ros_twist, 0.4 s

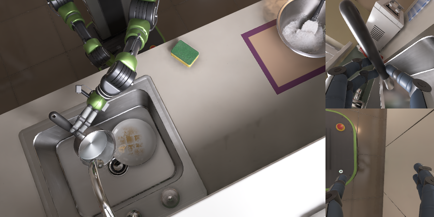R 298 -131 566, 28 36 -89, 95 5 32, 126, tips 0 -75 146, 12 74 147, -12 74 147. L 613 -402 1024, 42 -91 -5, -47 -17 -87, 17, tips 0 19 144, 12 -22 146, -12 -8 141. Camera 899 -234 1933, -21 12 -97, 51 86 0

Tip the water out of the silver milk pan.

right_twist: {linear: {x: 0.000, y: 0.000, z: 0.000}, angular: {x: 0.00, y: 0.00, z: 0.00}}
right_gripper: {position: 0.126}
right_thumb: {thumb_x: 0.000, thumb_y: 0.000, thumb_z: 0.000}
right_index: {index_x: 0.000, index_y: 0.000, index_z: 0.000}
right_middle: {middle_x: 0.000, middle_y: 0.000, middle_z: 0.000}
left_twist: {linear: {x: 0.027, y: 0.012, z: 0.015}, angular: {x: -0.12, y: 0.36, z: -0.02}}
left_gripper: {position: 0.001}
left_thumb: {thumb_x: 0.000, thumb_y: 0.000, thumb_z: 0.000}
left_index: {index_x: 0.000, index_y: 0.000, index_z: 0.000}
left_middle: {middle_x: 0.000, middle_y: 0.000, middle_z: 0.000}
